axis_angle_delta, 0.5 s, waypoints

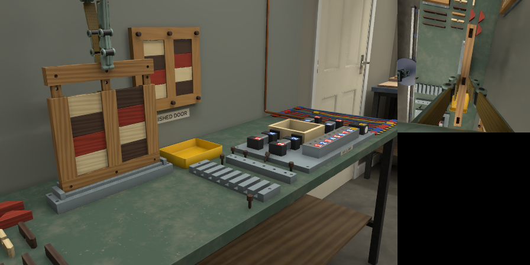R 936 363 358, 1 -4 -100, 100 3 1, 23. Base. Camera 87 803 412, 70 -65 -28, -69 -73 -3

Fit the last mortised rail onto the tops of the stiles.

position: 0.1 0.0 -0.2; rotation: 0.16 0.08 -0.98 2.2; gripper: 1.4
base: 0.0 0.0 0.0
